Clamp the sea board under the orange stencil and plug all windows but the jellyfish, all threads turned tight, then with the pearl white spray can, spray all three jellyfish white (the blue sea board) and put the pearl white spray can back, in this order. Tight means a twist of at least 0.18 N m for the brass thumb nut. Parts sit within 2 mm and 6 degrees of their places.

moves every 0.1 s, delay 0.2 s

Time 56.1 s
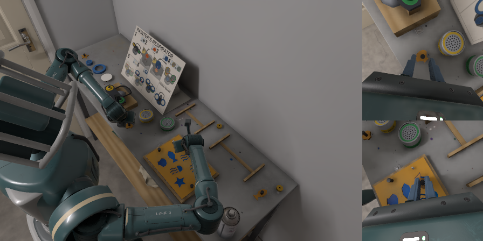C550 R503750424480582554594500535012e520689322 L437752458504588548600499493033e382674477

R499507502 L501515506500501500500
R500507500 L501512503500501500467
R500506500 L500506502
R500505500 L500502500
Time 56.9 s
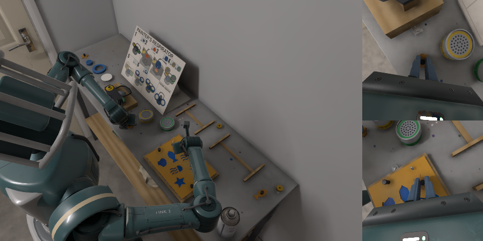C550 R502755426480582554593500536012e519692324 L438760461505588547600500491012e382678477

R500502500499500500518 L501496500
L502491500
R500501500e500500500 L507485498500502500500e502490500
R500497500e501496500 L515481495500505500500e508487499
R502489499e502492498 L528483491500510500500e519489497
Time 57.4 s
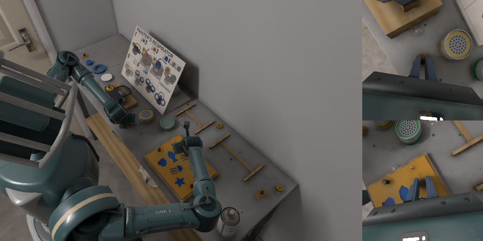C550 R501756426480582553593500535026e519692324 L439757461505588547600500491012e382676477

R505483497500502500500e503490495 L540487488500514500500e528492496
R513477492500506500500e504486487 L547489485500517500500e532493492
R523473486500510500500 L549490484500518500500e532494491
R533472481500514500500 L550490483500518500500e532495489
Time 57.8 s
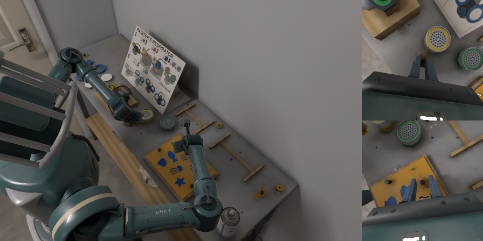C550 R503750425481582554594500533030e520688321 L452751457512588546597500474012e393672475

R539475477500517500500 L550491483500518500500e531496488
R542479474500518501500 L550492483499518499500e527496488
R543480473500517501500 L550492483499518499500e526496487
R543484473500517500500 L549492483500518500500e527498485
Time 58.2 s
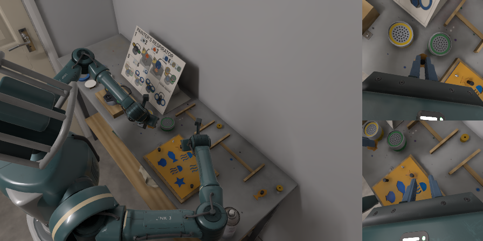C550 R515740417492582557599500515030e521682313 L471747450522588542588501452012e404671472

R544486473500518499500 L549492483500518500500e528499483
R545491472500518500500 L549494482500518499500
R545494471500517500500 L549494483500518499500
R545500471499517500500 L549494483500518499500
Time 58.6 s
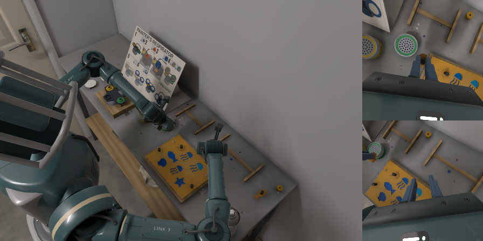C550 R537732404509582557599500485030e521678298 L495743442534588533569500428012e419670463

R544506471499518500500 L549495482500518500500
R539515475500517500500 L547498483500517500500
R533522479500516500500 L544499484500517499500
R522522486500512500500 L534501488500513499500
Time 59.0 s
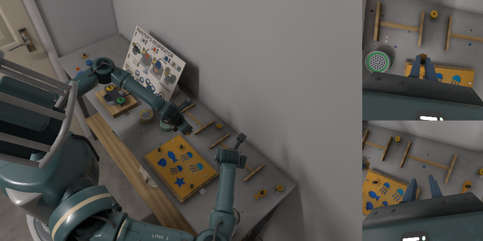C550 R556733392523582552592500460030e520679292 L516741434541588523548500412012e430673453

R511517493500508499500 L522502492500508499500
R503509497 L510502496500504500500
L503501499
R500500500
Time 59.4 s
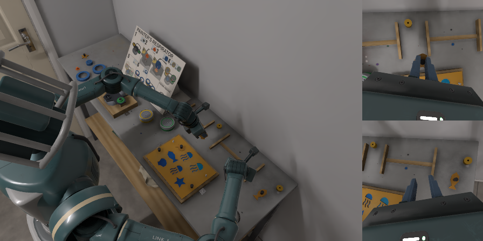C550 R564741387530582549584500447030e519681292 L529741429545588516533500406012e435676447

hold
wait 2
L499500501
hold
hold
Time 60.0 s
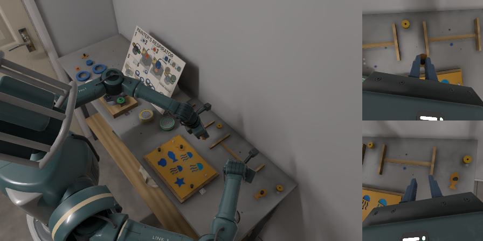C550 R564742386531582548584500446030e519681292 L529742429545588515532500405012e436676447

hold
B500502500
B500505500
B500510500
B500516500
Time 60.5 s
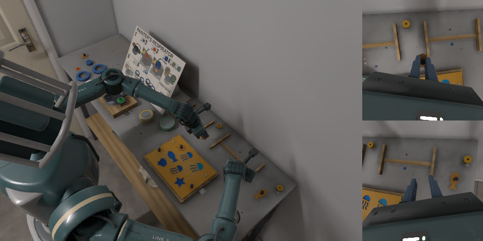C550 R564742387531582548584500446030e519681293 L529742430545588516532500405012e435676448

B500521500
B500525500
B500529500
B500532500
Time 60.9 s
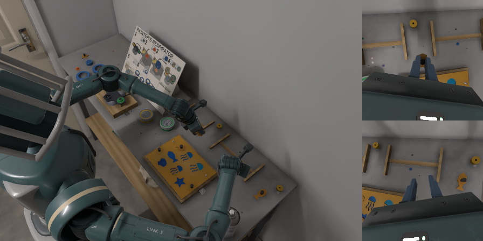C550 R558742394531582548584500446030e514681299 L524742437545588516532500405012e430676454

B501534500
B501535500
B501536500
B500536500
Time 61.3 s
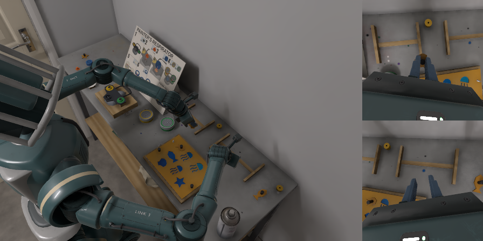C550 R550742406531582548584500446030e505681311 L515742448545588515532500405012e421676466

B500536500
B500533500
B500531500
B500528500
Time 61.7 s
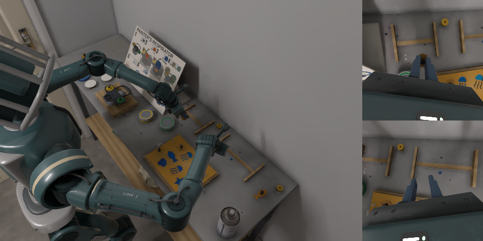C550 R541741416531582548584500446030e498681320 L506742459545588515532500405012e414676475

B501524500
B501519500
B500514500
B500509500
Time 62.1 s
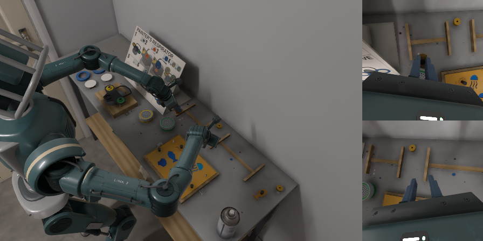C550 R534741426531582548584500446030e489681332 L499742469545588515532500405012e405676487

hold
hold
hold
hold
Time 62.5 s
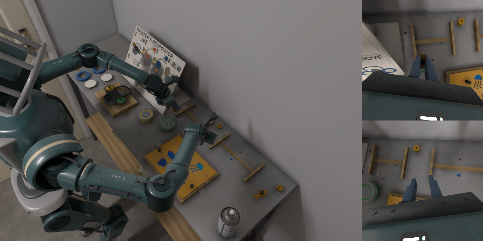C550 R532742428531582548584500446030e488681334 L498742471545588515532500405012e404676489

hold
hold
R500500500
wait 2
R506500494500503500500 L499500494500503500500
R513500486500506500500 L497500486500506500500
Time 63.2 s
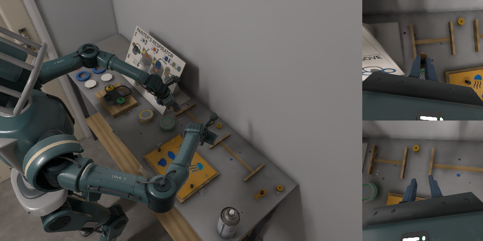C550 R532742428531582548584500446030e488681334 L498742471545588515532500405012e404676489

R522500475500511500500 L495499477500511500500
R529500467500515500500 L494499470500515500500
R533502463500517500500 L493500465500517500500
R534503462500518500500 L492502463500518500500
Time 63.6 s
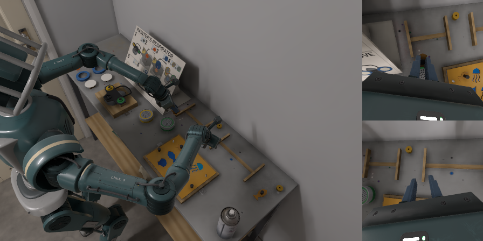C550 R539742420537582544577500436030e487681330 L496742464547588510520500402012e403676489

R534504461500518500500 L492503463499518500500
R534505461500518500500e499499496 L492503462499518500500
R534506460500518500500e499499497 L491504463500518500500
R534507461500518500500e500502501 L491505463500518500500
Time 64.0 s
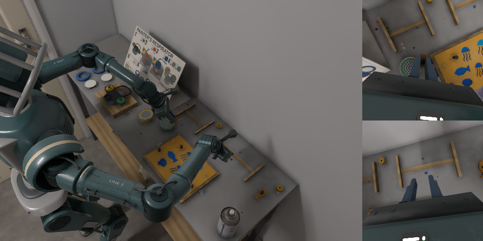C550 R554743404547582533558500418030e485682326 L493742448548588497494500400012e404677488

R533508461500518500500e501503503 L491505462499518500500
R532509462500517500500 L492505463500517500500
R533509461500518500500 L491506464500517500500
R532510462499517500500 L491506463500518500500
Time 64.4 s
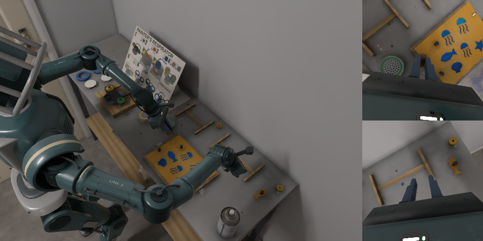C550 R568746387554582520534501406030e486683327 L488744432546587484468500405012e406679486

R527510468499515499500 L491508464499518501500
R521508475500512499500 L491508464499518501500
R512505485500507500500 L491508466500518500500
R505503494500503500500 L491508468500516499500
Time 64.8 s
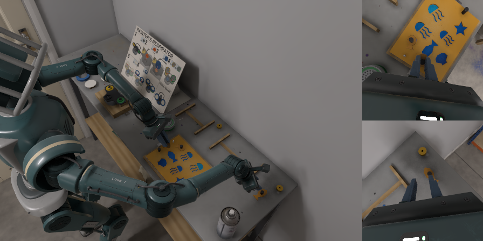C550 R580750373556582507513500401030e487685332 L485746418541588474447500415012e408682482

L493507475500512500500
R500500500 L495505483500508500500
L498502492500504500500
hold
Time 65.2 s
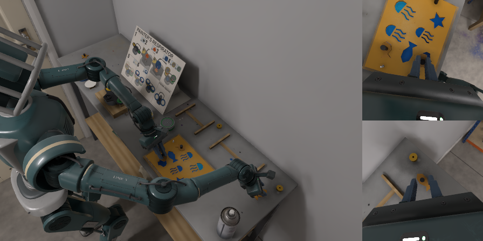C550 R583751369557582504506500400030e487687335 L481750404534587465429500430012e411685476

hold
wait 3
L501500500
hold
hold
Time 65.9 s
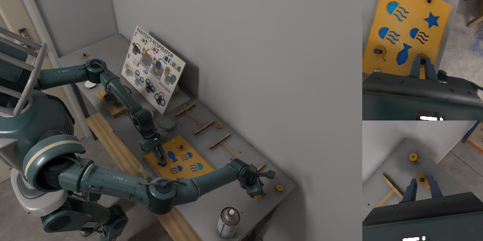C550 R583751369557582504506500400030e487687335 L481750402533587464426500432012e411686475

hold
R502503501 L500503499500501500500
R503507502500501500500 L500505498499502499500
R504513503 L499506499499502499500
R505516502 L499507500
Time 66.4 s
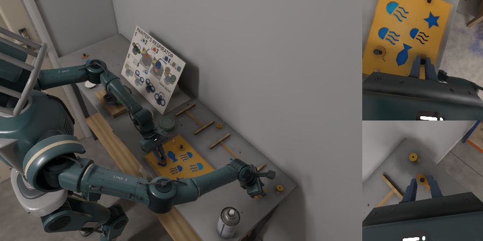C550 R584753369557582503505500400030e488688336 L481751402533587463425500434012e411687475

R504516502 L500507500500501500500
R503512501500501500470 L500506500
R502507500 L500505500
L500504500
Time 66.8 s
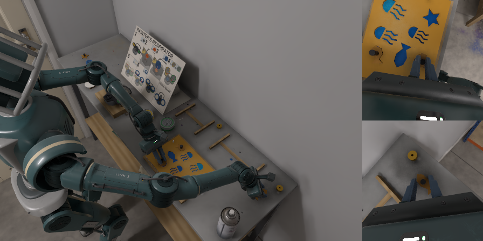C550 R586759370557582503505500400029e488692342 L481754402532587462424500435012e411689475

L500503500
L500502500
hold
hold
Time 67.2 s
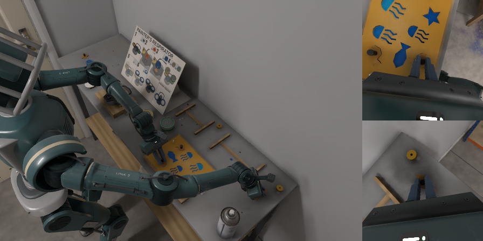C550 R586760370557582503504500400012e488692343 L481755402533587462424500435012e411689474

R500496500 L500502500500500500518
R500490501500499500500
R496485505500497500500 L500500500
R490483512500493500500 L500496500
R481487521500488500500 L500489503500499500500e500491503
R474491529500485500500 L499483509500497500500e498484509
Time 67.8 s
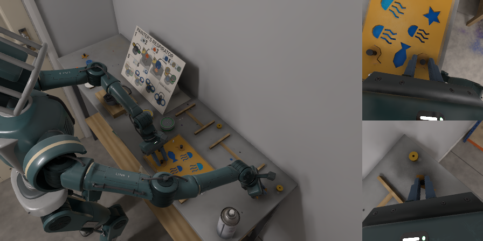C550 R585756371557582504506500400012e488690340 L481755402533587462424500435030e411690474

R469494533500483500500 L497483522500493500500e493485518
R467496533500481500500 L495485536500488500500e486486528
R465496532500481500500 L493488547499484500500e481487533
R464497531500481501500 L491491552499482500500
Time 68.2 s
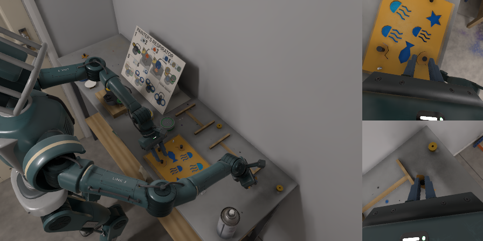C550 R573751384555582517530500405012e486685329 L480749408535587465430500429030e408683482

R464496529500481501500 L489492554500482499500
R462498528500481500500 L488493554500482500500
R461497527501481500500 L488493554500482500500
R460498526500481500500 L487494554500482500500
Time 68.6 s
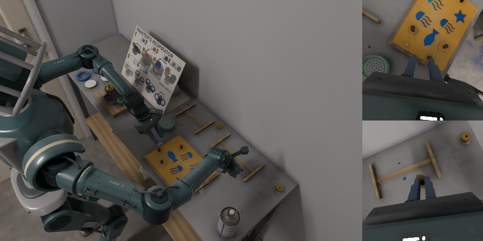C550 R558750397548582532556500417012e484684324 L476745431544586475450500413030e397678497

R459498524500482501500 L485495554500482500500e470492525
R458498523500482501500 L484495554500482500500e468491522
R458498521500481500500e499496496 L483495554500482499500
R457499519500481500500 L483495554500482499500
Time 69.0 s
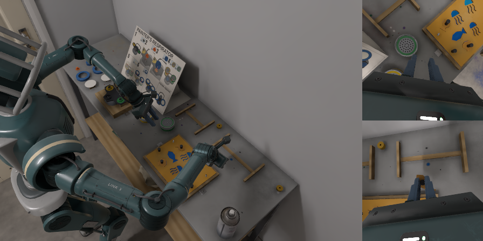C550 R540749408537582544577500436012e483684321 L470742454549586487476500403030e383675507

R456498517500481500500 L482495553500482500500
R455499514500481501500 L481496552500482500500
R454501510500481501500 L480496552500482500500e470496511
R454502506501482500500 L479496552501482500500e471494509
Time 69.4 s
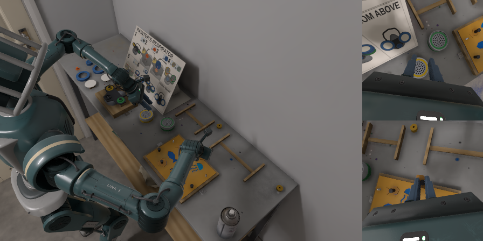C550 R523748415525582551590499457012e483683320 L464740475552586499499499400030e372674513

R455503499501482500500 L478496552501482500500
R458503491500482501500 L476498551500481500500
R467503487500484501500 L476497552500481499500
R477504486500488500500 L476498551501482499500
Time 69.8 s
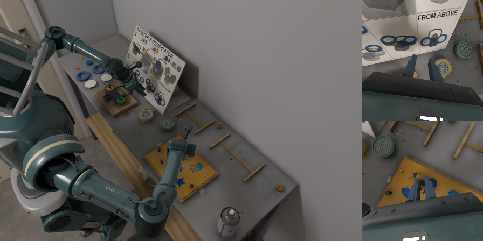C550 R501749417508582557599500486012e480683315 L453738500550585515530500404030e355673518

R487503491500493500500 L475498550501482500500e477497502
R495501496e499497498 L473499549500482500500e477497502
L473498550500482500500e477500501
L471499550500482500500e481499500
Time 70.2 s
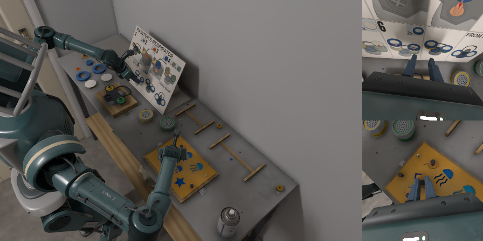C550 R492750412499582558600500501012e478683311 L444738520545585527552500414030e347673519

L471500548501482500500
L470500547501482500500
L469500547501482499500
L467501547501481499500
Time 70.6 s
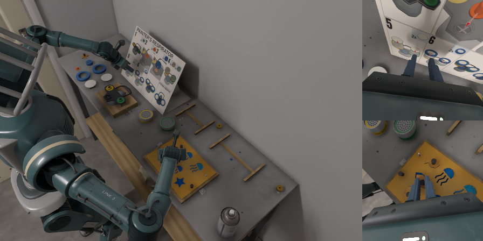C550 R492750412499582558600500501012e478682311 L430737544535585540575500434030e336673519

L466501546500481500500
L466501545500482500500e493498499
L465501543501482500500
L464502542501482500500
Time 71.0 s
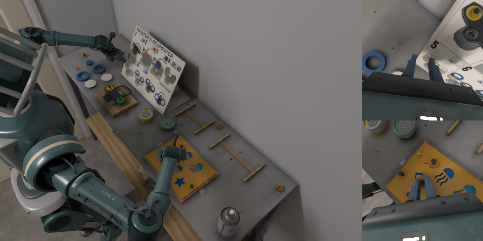C550 R492750412499582558600500501012e478682311 L416738564524584548590499457030e331674519

L462504541501482500500
L461504540501482500500
L459505538501482500500
L458506535501482500500
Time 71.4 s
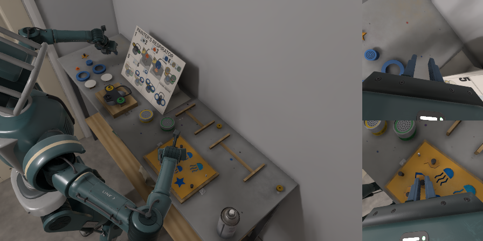C550 R492750412499582558600500501012e478682311 L400739583510584554599499483030e329675518

L456507533501482500500
L454508529501482500500
L451510524501482500500e500501501
L449512517501482500500e496502500
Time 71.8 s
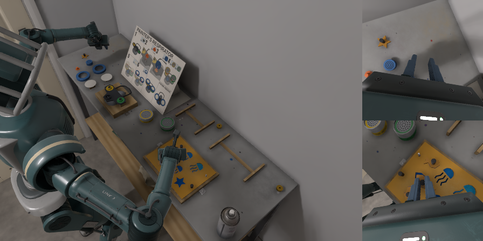C550 R492750412499582558600500501012e478682311 L384741596497583555600499507030e329677518

L450514508501482500500
L452516500500483501500
L463513496500487501500
L476509494500491500500
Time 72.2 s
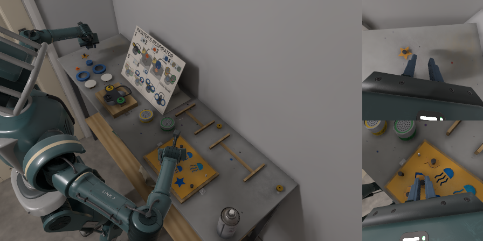C550 R492750412499582558600500501012e478682311 L362747604482583553594499533030e327679518

L488505495
hold
L500500500500500501500
hold
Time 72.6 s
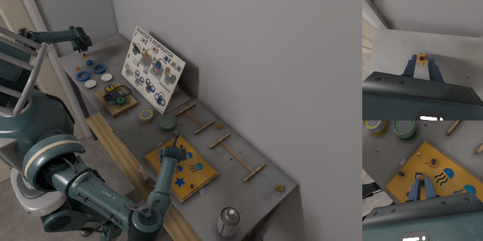C550 R492750412499582558600500501012e478682311 L350751602475583550589499546030e323680517

R500500501
R498502503 L500504502
R497504506 L499509504
R496506507500499500500 L498514506
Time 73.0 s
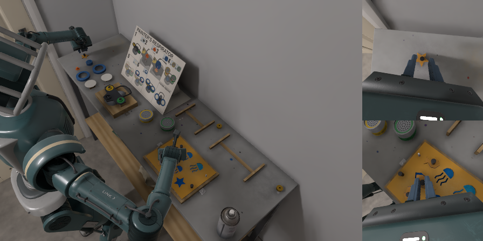C550 R492750412499582558600500501012e478682311 L350751602474583550588500547030e323680517

R497507507 L498517506
R498507504 L499516505
R500507501 L499512503501500500470
R500506500 L499506501
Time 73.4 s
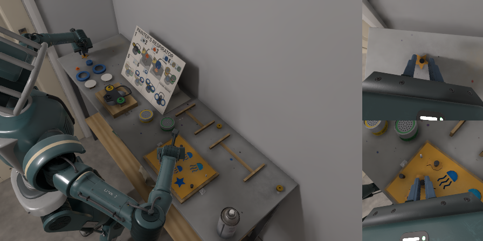C550 R491753415499582558600500502012e480683314 L350758605474583550588500547030e328683518

R500505500 L500502501
R500504500
R500503500
hold
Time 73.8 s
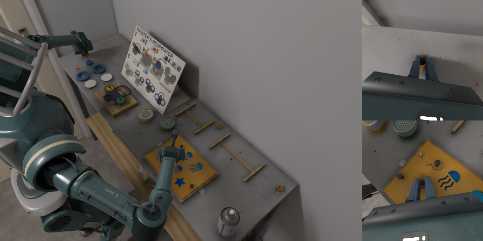C550 R491755415499582558600500502012e480684314 L349760605474582550588499547013e328684518

R500502500499500500500
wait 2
R500502500500500500518 L500495500
R500501500 L501490499
R500499500 L507484493
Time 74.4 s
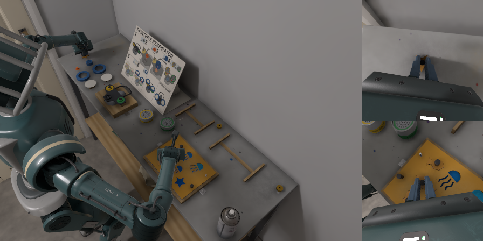C550 R491755415499582558600500502013e480684315 L349760605474582550588500547012e328684518

R500495500 L514481486499500500500
R503487502500501500500 L524482476
R507480508500504500500 L534486467
R516478519500508500500 L539489463
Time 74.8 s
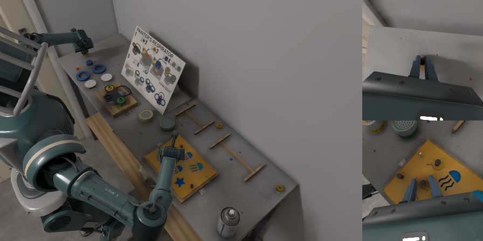C550 R491755415499582557600500502030e480684314 L352754602474583550589500546012e325681518

R525479529499512500500 L540491462e506493502
R532482537499516500500 L540492462e509494502
R535485540500517500500 L540493462e513494503
R536489541500518500500 L540493462
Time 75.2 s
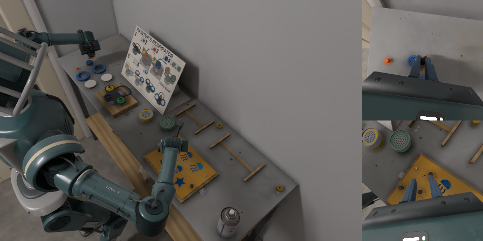C550 R498746423505582557600500491030e483682320 L368748587474583550589499546012e324678517

R535492539500517500500e511496545 L540493462
R528498531500514500500e507497537 L540494461
R519501522500510499500e503502526 L540494461
R510503510500505499500e501503513 L540494461
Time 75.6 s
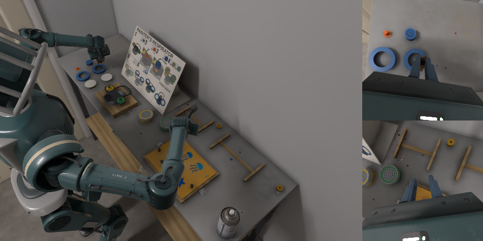C550 R512741440519582553594501466030e489682339 L385745570474583550589499546012e331676519

R504502503 L540495461
L541496461
L540496462500500501500
L539498463
